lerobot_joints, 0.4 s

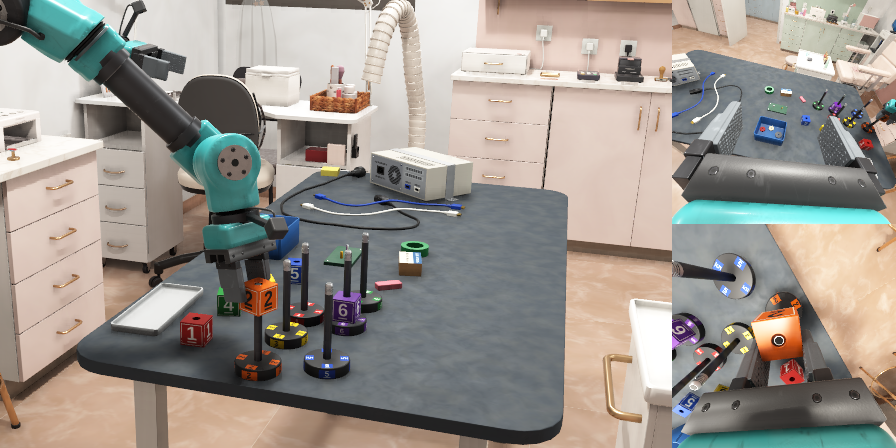R joints 23 35 95 -44 39 -116, 611 -595 124, 12 -20 -97, -83 -55 1, 40. L joints -33 18 125 23 -34 145, 574 18 383, 88 -42 -22, -43 -90 -2, 94. Camera 393 -1702 563, 29 91 -29, 96 -29 3
{"right_j1.pos": 23.3, "right_j2.pos": 34.7, "right_j3.pos": 95.2, "right_j4.pos": -43.6, "right_j5.pos": 38.5, "right_j6.pos": -116.0, "right_grip.pos": 42, "left_j1.pos": -32.9, "left_j2.pos": 18.2, "left_j3.pos": 124.7, "left_j4.pos": 22.5, "left_j5.pos": -34.3, "left_j6.pos": 145.2, "left_grip.pos": 100}

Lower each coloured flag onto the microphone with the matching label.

{"right_j1.pos": 25.5, "right_j2.pos": 39.1, "right_j3.pos": 97.1, "right_j4.pos": -50.1, "right_j5.pos": 32.8, "right_j6.pos": -109.8, "right_grip.pos": 0, "left_j1.pos": -32.9, "left_j2.pos": 18.2, "left_j3.pos": 124.7, "left_j4.pos": 22.5, "left_j5.pos": -34.3, "left_j6.pos": 145.2, "left_grip.pos": 100}
